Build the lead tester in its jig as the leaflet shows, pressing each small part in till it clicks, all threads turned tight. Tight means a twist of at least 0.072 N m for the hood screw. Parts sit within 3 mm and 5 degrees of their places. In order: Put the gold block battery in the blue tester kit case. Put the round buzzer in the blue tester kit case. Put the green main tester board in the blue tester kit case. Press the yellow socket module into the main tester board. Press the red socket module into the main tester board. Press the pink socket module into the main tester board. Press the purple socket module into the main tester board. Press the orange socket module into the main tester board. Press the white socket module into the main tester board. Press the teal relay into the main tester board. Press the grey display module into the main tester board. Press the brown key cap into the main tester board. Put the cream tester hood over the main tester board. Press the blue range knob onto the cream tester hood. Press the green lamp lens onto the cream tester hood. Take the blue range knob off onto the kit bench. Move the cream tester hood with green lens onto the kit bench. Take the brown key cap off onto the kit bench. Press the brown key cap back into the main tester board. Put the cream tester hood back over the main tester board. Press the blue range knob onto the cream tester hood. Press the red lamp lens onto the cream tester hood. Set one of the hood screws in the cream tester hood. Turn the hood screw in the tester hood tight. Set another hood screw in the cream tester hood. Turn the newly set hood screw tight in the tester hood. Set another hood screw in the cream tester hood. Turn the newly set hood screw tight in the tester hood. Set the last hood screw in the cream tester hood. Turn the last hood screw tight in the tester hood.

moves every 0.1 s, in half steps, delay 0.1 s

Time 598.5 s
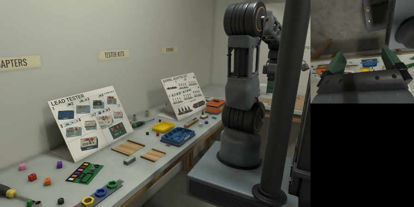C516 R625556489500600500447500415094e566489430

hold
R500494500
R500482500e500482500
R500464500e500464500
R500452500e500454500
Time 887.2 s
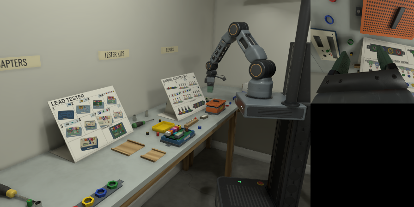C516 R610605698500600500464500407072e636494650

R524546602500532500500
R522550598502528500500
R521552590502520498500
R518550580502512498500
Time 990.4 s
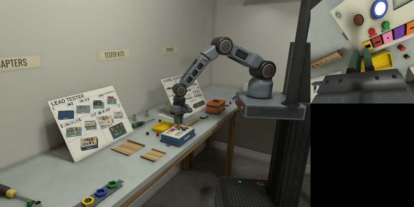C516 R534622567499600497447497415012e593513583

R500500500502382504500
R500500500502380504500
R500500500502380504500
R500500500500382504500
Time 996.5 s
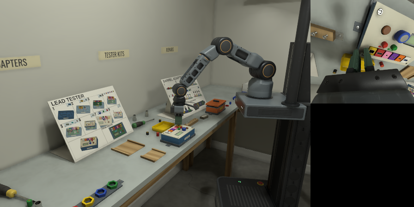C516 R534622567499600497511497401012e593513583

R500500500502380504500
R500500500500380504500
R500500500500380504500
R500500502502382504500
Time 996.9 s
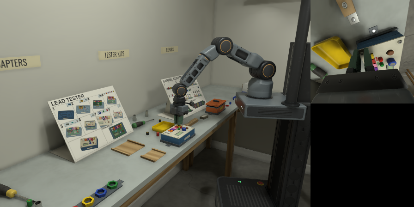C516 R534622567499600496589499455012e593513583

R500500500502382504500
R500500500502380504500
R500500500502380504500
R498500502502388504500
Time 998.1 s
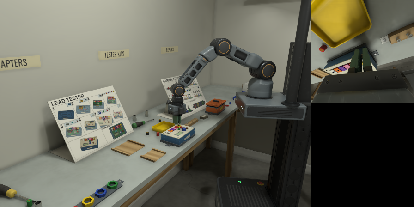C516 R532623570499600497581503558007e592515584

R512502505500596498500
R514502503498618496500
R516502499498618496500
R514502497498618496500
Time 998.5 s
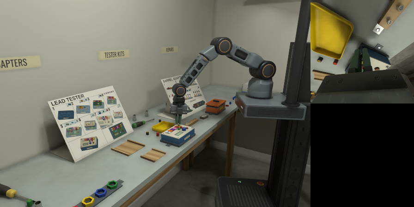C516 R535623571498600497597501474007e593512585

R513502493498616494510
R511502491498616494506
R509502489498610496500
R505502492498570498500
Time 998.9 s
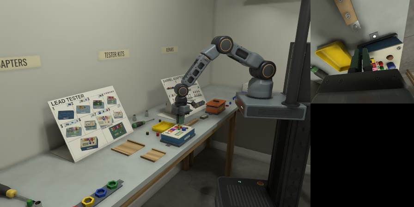C516 R537623569498600497549498413010e594511583

R500502498498518498500
R496500506500456500500
R493498510502410502500
R489500509502388504500
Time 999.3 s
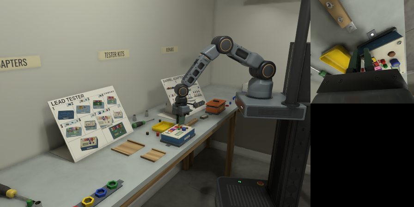C516 R536623570499600497579499438013e593512584

R487500507502386504500
R488500503502384504500
R486500501500384504487
R486500499500384504500
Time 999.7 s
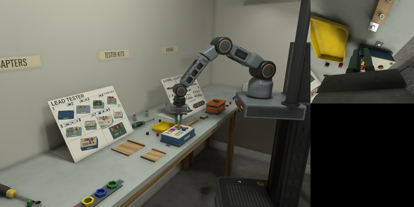C516 R533623571499600496598502518013e592513584

R488500497502392504500
R492498495502432502500
R498500498500482500500
R504500502500544498500
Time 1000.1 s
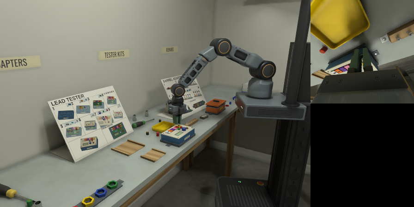C516 R532623570499600497584502555008e592515584

R510500505500590498500
R514500503498612498500
R514500499498616496500
R514500497498616494500
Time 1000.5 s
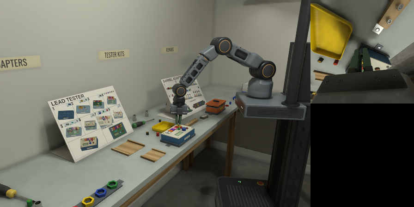C516 R535623571498600497599501483008e593513584

R512500495498614494510
R511500491498614496505
R509498491498608496500
R505498492498568496500
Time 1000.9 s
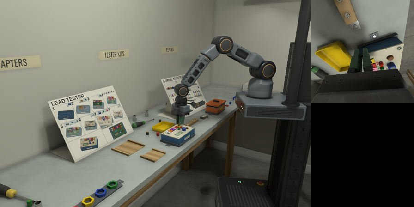C516 R537623569498600497549498413012e594511583

R500500498498518498500
R498502506500458500500
R493500510500410502500
R489500509500388504500
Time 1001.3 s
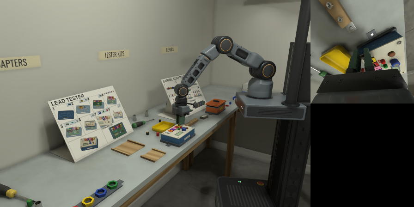C516 R537623570499600497571498430013e593512584

R487500507502384504500
R488500503502384504500
R486500501502384504487
R486500499500384504500
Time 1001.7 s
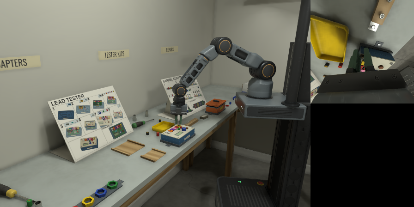C516 R533623571499600497598501518013e592513584

R488500497500392504500
R492500497500432504500
R498500500500482502500
R506500502500544498500
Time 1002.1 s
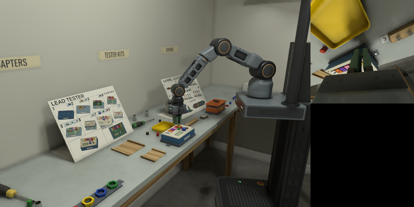C516 R532623570499600496586503551008e592514584

R512500505500590496500
R514500503500612496500
R514500499498616496500
R514500497498614496500
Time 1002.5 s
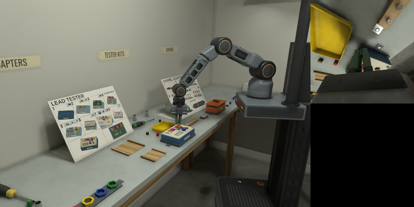C516 R535623571498600497596501473008e593513584

R513498493498614494510
R511498491498616494505
R509498491498608496500
R505498492498568498500
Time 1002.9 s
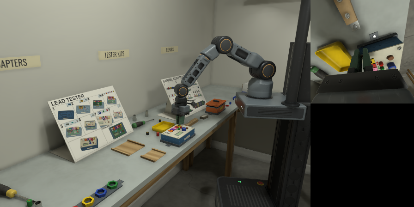C516 R537623569498600497555499416008e594511583

R500498498498518498500
R498502506500458500500
R493502510500410502500
R489500509500388504500
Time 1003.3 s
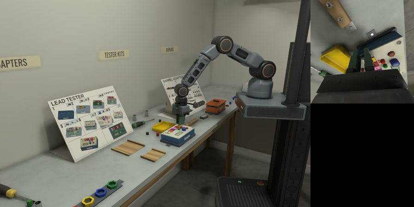C516 R537623570499600497572498430013e593512584

R487500507502384504500
R488500505502384504500
R486500501502386504487
R486500499502384504500
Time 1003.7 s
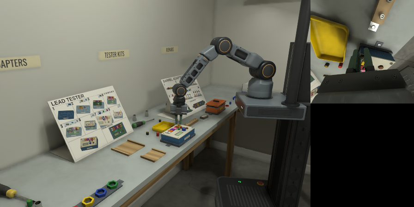C516 R534623571499600497600501508013e592513584

R488500497502392504500
R492498497500432502500
hold
R500500500500496500500
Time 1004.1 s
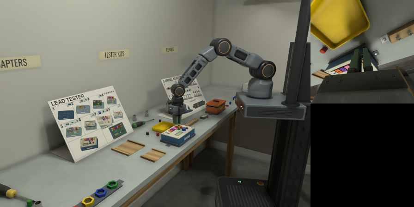C516 R532623570499600497583502556007e592515584

hold
hold
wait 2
R506500502498548500500
R512500503498594498500
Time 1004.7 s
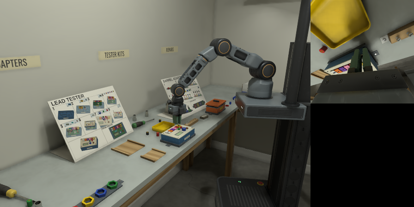C516 R533623571499600497594503535007e592514584

R514500503498614496500
R514500499498614494500
R514500497498614494500
R513500493498614496510
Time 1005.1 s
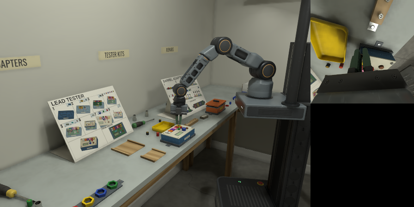C516 R535623571499600497593500464007e593512584

R511500491498616496505
R509500491498608496500
R505500492498568496500
R502500498500518498500
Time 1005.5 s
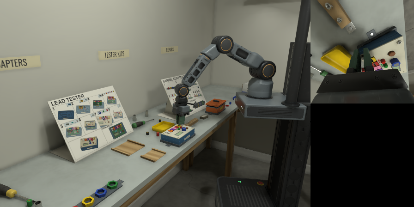C516 R537623569499600497546498411013e594511583

R498500506500456500500
R493500510500410502500
R489500509500388504500
R487500507502384504500
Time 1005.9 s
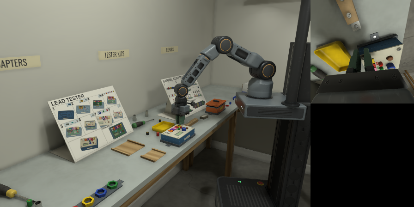C516 R536623570499600496585499447012e593512584

R486500503502384504500
R486500501502386504488
R486500499502386504500
R488500497502392504500
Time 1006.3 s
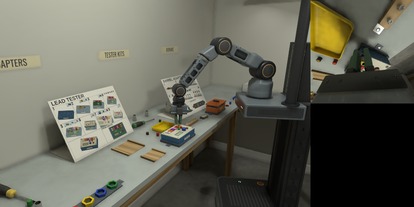C516 R533623571499600497592502538012e592514584

R492500497500430502500
R498500500500482500500
R506500502500544498500
R512500505498590498500
